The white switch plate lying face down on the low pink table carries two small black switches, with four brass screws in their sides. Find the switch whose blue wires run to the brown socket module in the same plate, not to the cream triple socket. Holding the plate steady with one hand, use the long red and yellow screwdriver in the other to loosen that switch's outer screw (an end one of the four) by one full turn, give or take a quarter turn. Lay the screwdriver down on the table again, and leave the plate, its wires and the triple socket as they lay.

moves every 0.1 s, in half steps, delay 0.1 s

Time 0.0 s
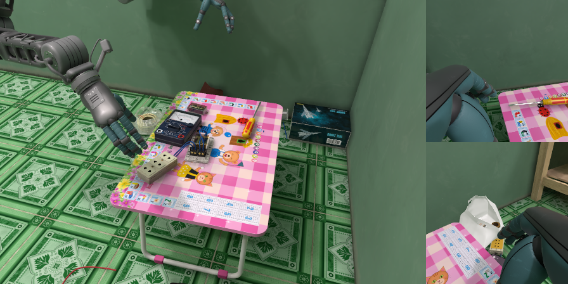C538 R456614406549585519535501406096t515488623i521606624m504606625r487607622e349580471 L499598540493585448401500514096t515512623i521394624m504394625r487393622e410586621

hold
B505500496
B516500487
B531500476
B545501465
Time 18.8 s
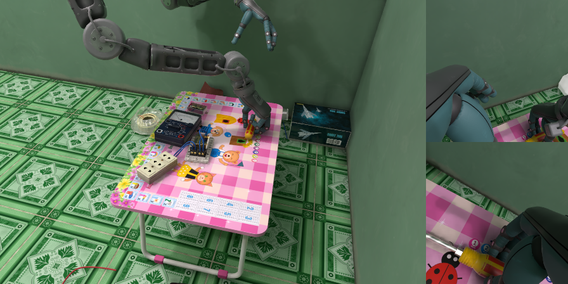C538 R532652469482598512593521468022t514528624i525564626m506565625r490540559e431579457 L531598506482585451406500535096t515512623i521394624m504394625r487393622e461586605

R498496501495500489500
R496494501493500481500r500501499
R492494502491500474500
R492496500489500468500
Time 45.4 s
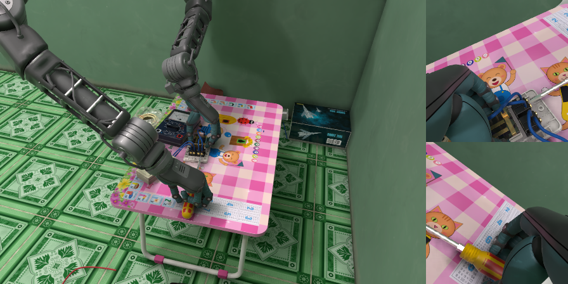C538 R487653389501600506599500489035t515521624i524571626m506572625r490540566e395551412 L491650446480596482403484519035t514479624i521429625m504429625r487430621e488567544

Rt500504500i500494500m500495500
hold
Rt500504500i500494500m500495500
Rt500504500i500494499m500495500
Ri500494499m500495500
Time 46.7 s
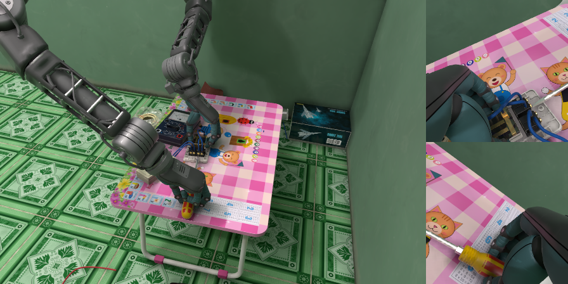C538 R487653389501600506599500489021t515527624i524563626m507564625r490540562e396551412 L491650446480596482403484519035t514479624i521429625m504429625r487430621e488567544

Rr500501497
hold
R499498498
R499494496500502500500r500501497
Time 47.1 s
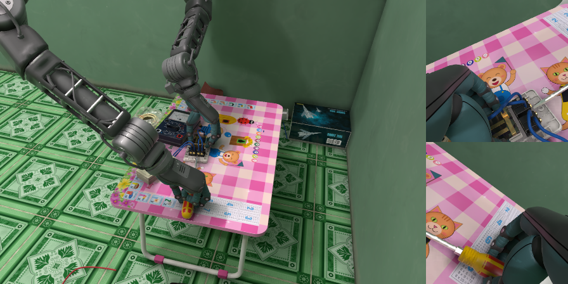C538 R487653389501600506599500489021t515527624i525563626m507564625r490541559e396551412 L491650446480596482403484519035t514479624i521429625m504429625r487430621e488567544

R498494494501506502500
R500494494502510506500
R501496496502510506500
hold
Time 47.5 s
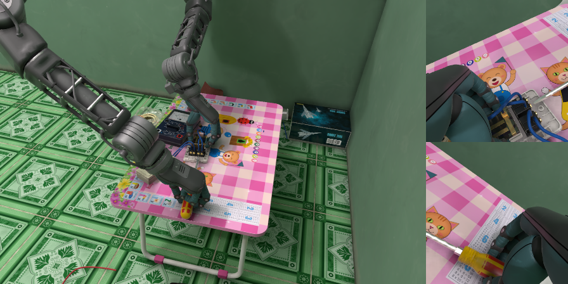C538 R487652388499600507599502485021t515527624i525563626m507564625r490542556e396550411 L491650446480596482403484519035t514479624i521429625m504429625r487430621e488567544

hold
hold
hold
Rt502512497i499494498m499494498r500501500
Rt500499500i500499500m500499500r500500501
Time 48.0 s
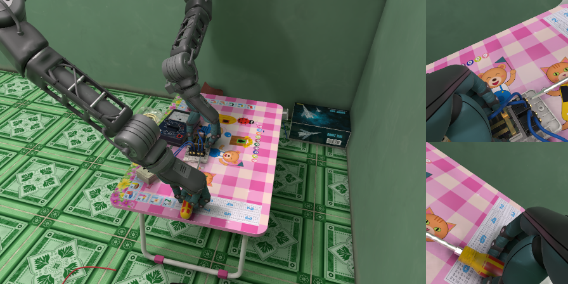C538 R487652388498600507598503482022t515527624i525563626m507564625r490542556e396549411 L491650446480596482403484519035t514479624i521429625m504429625r487430621e488567544

Rt500501500i500499500m500499500r500499500
Rt500501500i500499500m500499500r500499500
hold
hold
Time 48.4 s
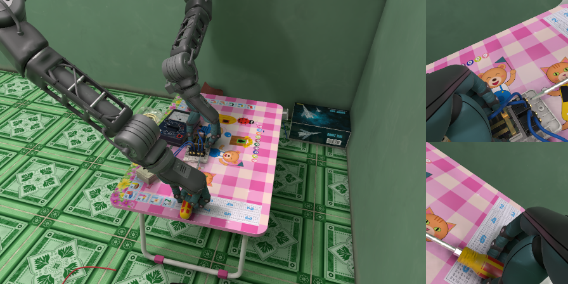C538 R487652388498600507598503482025t515524625i525563626m507564626r490542556e396549411 L491650446480596482403484519035t514479624i521429625m504429625r487430621e488567544

Rt500511498i498494498m499495498r500499509
Rt501519495i498490497m499491496r500499506
Rt502526492i497487496m499488495r500501502
Rr500500497
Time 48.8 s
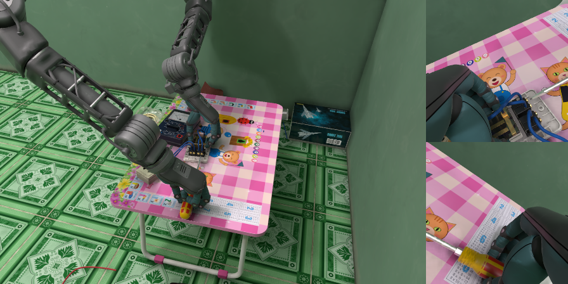C538 R487652388498600507598503482022t515526625i524562625m506563625r490540562e396549411 L491650446480596482403484519035t514479624i521429625m504429625r487430621e488567544

Rr500500497
Rr500501497
Rr500501497
hold
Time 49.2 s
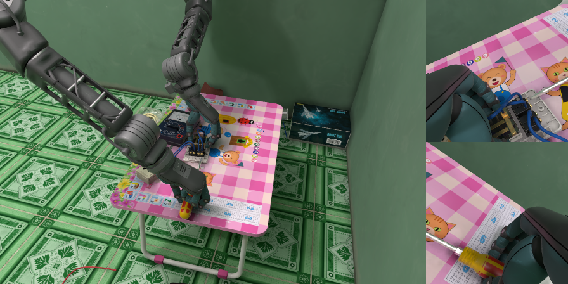C538 R487652388498600507598503482021t515526624i523562626m506563625r490542558e396549411 L491650446480596482403484519035t514479624i521429625m504429625r487430621e488567544

Rr500501498
Rt502521494i499489496m500491496
Rt501518495i499491497m500492497
Rt501516496m500493498
Rt501515496i499492498
